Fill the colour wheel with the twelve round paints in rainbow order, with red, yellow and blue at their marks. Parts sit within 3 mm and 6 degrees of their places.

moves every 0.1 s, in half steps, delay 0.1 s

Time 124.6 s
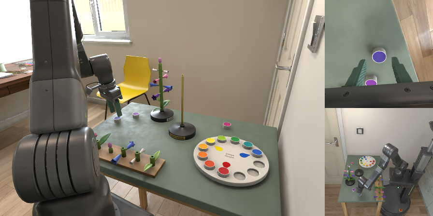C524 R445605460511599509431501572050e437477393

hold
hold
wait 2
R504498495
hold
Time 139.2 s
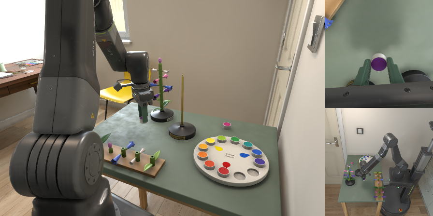C524 R482598430500600500460500592031e461465377

R575498422
R578498428
R582498430
R586500433
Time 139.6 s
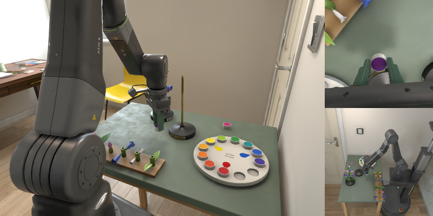C524 R499598414499600500460499592031e469463371

R587500434
R586498437
R587498439
R590498439
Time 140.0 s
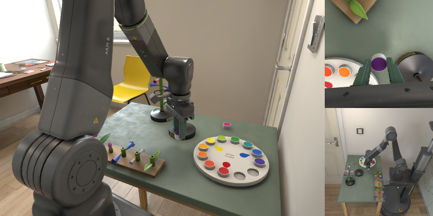C524 R517598401499600500460499592031e479463366

R591500441
R591500441
R588500440
R588498440
